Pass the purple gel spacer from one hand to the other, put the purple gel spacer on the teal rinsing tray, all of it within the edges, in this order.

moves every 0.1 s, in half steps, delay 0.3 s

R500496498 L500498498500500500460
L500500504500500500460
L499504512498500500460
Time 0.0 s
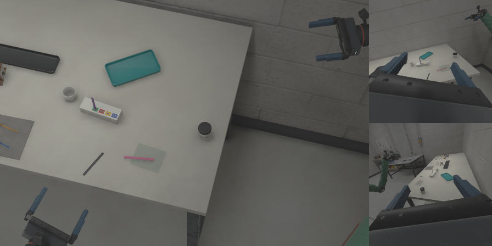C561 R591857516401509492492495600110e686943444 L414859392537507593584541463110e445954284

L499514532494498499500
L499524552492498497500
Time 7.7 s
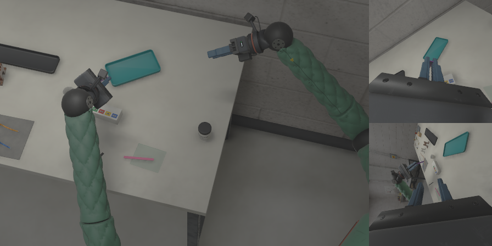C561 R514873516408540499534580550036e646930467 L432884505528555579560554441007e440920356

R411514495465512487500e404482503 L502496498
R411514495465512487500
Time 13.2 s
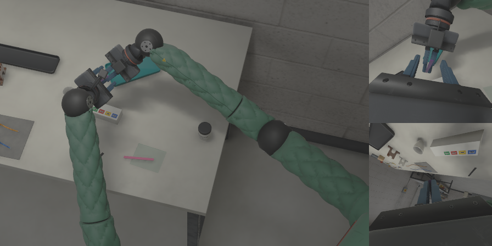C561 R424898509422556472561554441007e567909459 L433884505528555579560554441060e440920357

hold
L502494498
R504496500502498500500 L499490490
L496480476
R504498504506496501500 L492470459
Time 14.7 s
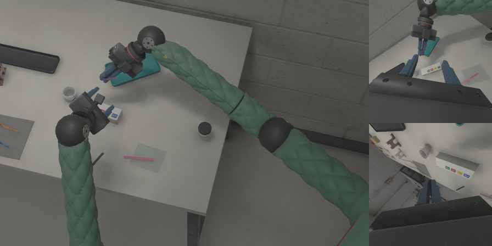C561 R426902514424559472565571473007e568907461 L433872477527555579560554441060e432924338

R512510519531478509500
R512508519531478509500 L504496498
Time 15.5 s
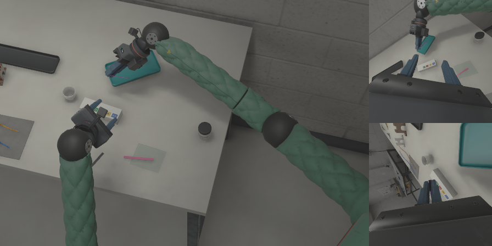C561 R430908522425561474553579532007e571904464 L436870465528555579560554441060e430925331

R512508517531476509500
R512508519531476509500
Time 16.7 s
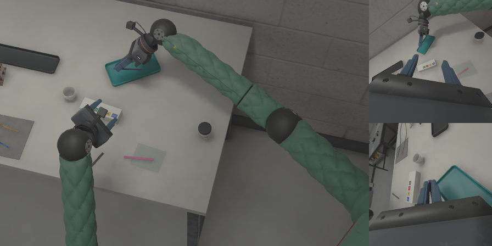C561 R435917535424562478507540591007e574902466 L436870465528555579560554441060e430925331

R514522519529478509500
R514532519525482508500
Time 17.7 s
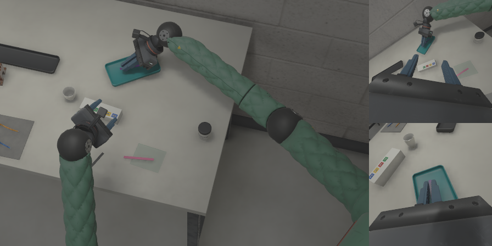C561 R439930543423561481476500597007e575902467 L436870466528555579560554441060e430925331

R502496498
L502496500
R502496496 L500496498
R504496498
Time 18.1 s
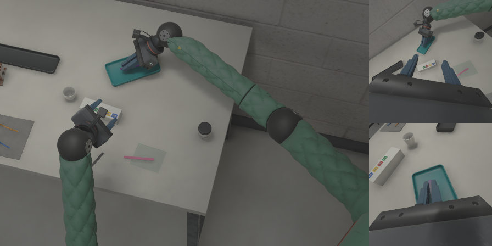C561 R439930544423561481476500597007e575902467 L436870465528555579560554441060e430925331

hold
hold
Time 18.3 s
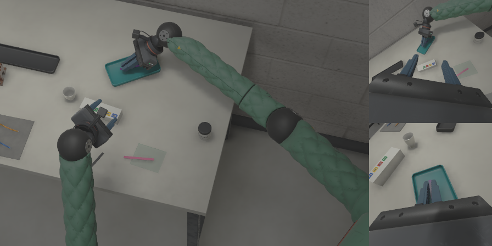C561 R439930543423561481476500597007e574902466 L436870466528555579560554441060e430925331

hold
R504500498 L504496500
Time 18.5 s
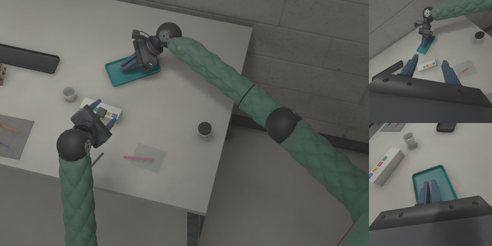C561 R439930543423561481476500597007e574902466 L435870465528555579560554441060e430925331

R504504498
R504506498498500502500
R506506499
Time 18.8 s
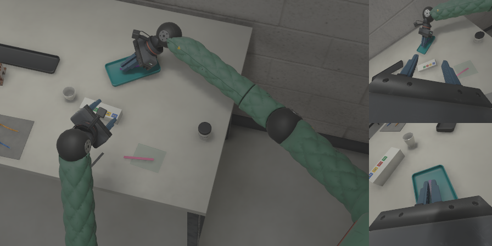C561 R439930543423561481476500597007e574902466 L435870465528555579560554441060e430925331

R506506499
R504506498
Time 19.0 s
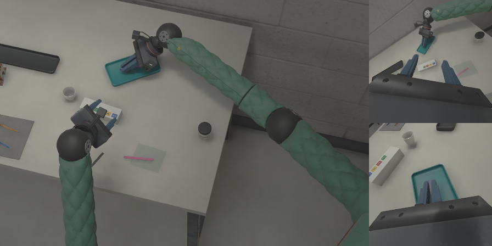C561 R439931543423561481476500597007e574902466 L436870465528555579560554441060e430925331

R504504498
R504504498
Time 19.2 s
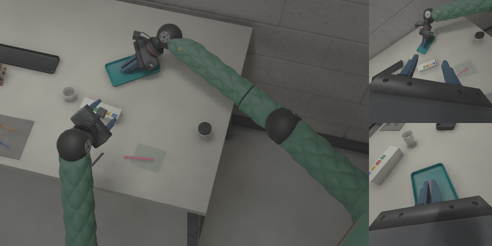C561 R439932544423561481476500597007e574903466 L436870465528555579560554441060e430925331

R504502498
R506496497
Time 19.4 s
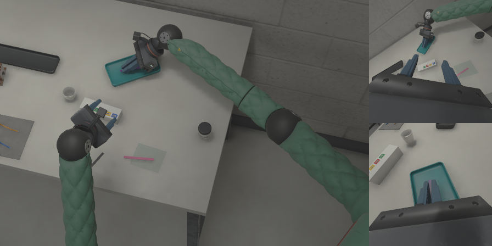C561 R439933544423561481476500597007e574903466 L436870465528555579560554441060e430925331

hold
R504496498
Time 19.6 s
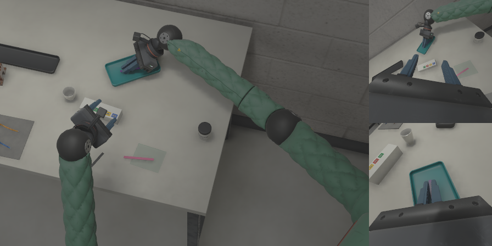C561 R439934544423561481476500597007e574903466 L436870465528555579560554441060e430925331

hold
hold
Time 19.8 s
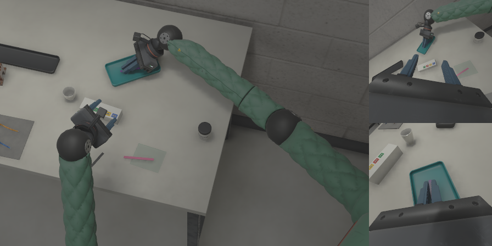C561 R439934544423561481476500597007e574903466 L436870465528555579560554441060e430925331

hold
R504496498500500500529
hold
R504494498
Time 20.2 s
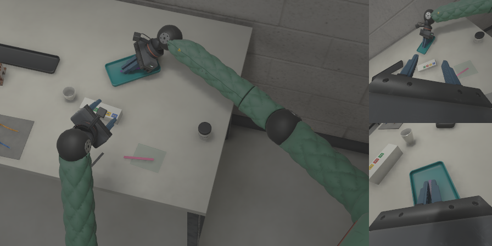C561 R439934544423561481476500597007e574903466 L436870465528555579560554441060e430925331

hold
hold
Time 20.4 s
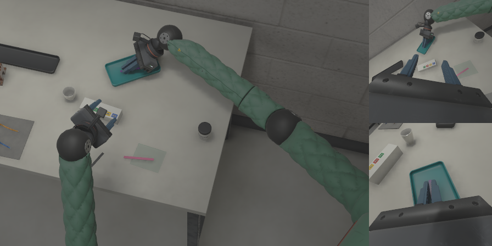C561 R439934543423561481476500597017e574903466 L436870465528555579560554441060e430925331

hold
hold
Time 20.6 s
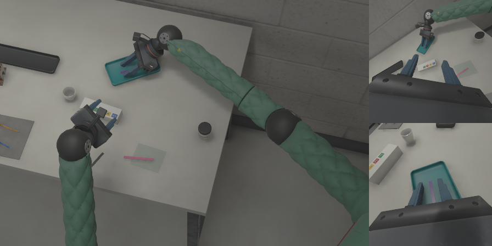C561 R439934543423561481476500597036e574903466 L436870465528555579560554441060e430925331

hold
R506492497
R508482499
R512470501
R522454504
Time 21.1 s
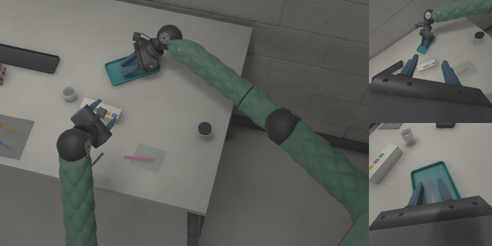C561 R439934543423561481476500597036e574903466 L436870465528555579560554441060e430925331

R537440508
R551426511
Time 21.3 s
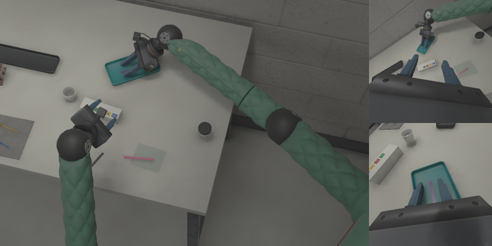C561 R439933543423561481476500597036e574903466 L436870465528555579560554441060e430925331

R564420514
R566426514
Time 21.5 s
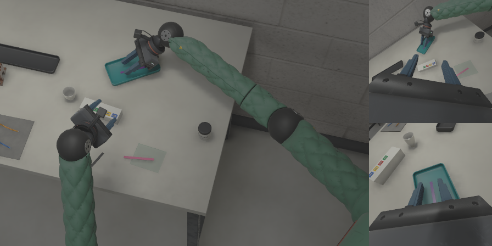C561 R441929544423561481476500597036e576903467 L436870465528555579560554441060e430925331

R560434514
R545450510
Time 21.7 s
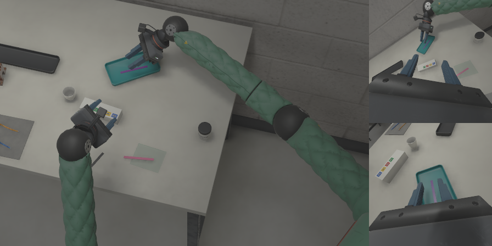C561 R446921545423561481476500597036e582903470 L436870465528555579560554441060e430925331

R531466505
R516482500
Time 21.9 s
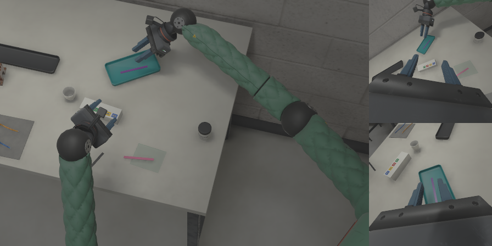C561 R452914547423561481476500597036e588902473 L436870465528555579560554441060e430925331

hold
hold
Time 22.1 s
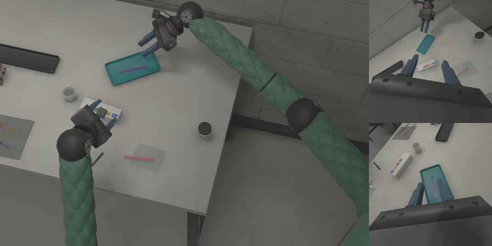C561 R457908548423561481476500597036e592902475 L436870465528555579560554441060e430925331

hold
R504496500
